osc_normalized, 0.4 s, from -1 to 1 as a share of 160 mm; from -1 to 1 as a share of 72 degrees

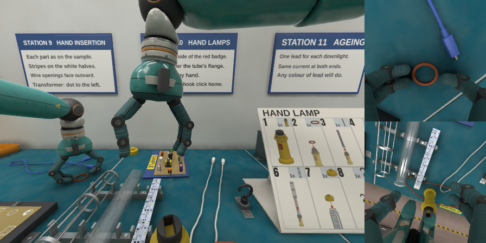R 430 49 187, -5 9 -99, 37 -93 -10, 82, tips 0 -51 145, 12 49 147, -12 49 146. L 607 345 3, 0 0 -100, 61 -79 0, 45, tips 0 32 130, 12 -30 131, -12 -31 131. Base. Camera 201 -1 283, 98 -1 -20, -1 -100 0

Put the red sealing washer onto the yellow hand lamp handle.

[0.000, 0.000, 0.000, 0.000, 0.000, 0.000, -0.31, 0.000, 0.000, 0.000, 0.000, 0.000, 0.000, 0.000, 0.000, 0.000, 0.001, 0.001, -0.020, 0.000, 0.000, 0.000, 0.40, 0.000, -0.020, -0.002, 0.000, 0.033, -0.001, 0.000, 0.029, -0.002, 0.000, 0.000, 0.000]
